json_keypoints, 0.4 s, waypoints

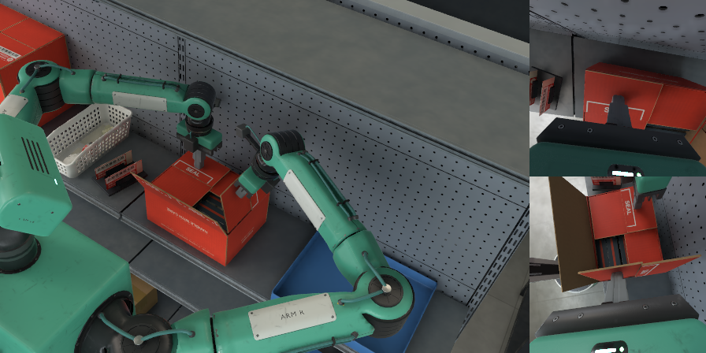R 548 -128 218, 1 42 -91, 100 -2 0, 0. L 631 58 137, 0 0 -100, -2 -100 0, 0. Base. Camera -235 -583 1182, 63 32 -71, 53 -84 9
{"right": {"points": [547.0, -178.6, 327.0, 538.3, -127.8, 218.2, 558.3, -128.1, 218.3]}, "left": {"points": [631.1, 58.0, 257.0, 631.3, 48.0, 137.0, 631.7, 68.0, 137.0]}, "base": [0.0, 0.0, 0.000]}

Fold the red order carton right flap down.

{"right": {"points": [547.6, -137.9, 270.6, 539.2, -86.2, 162.1, 559.4, -86.5, 162.3]}, "left": {"points": [631.1, 58.3, 256.2, 631.3, 48.3, 136.2, 631.7, 68.3, 136.2]}, "base": [0.0, -0.1, 0.000]}
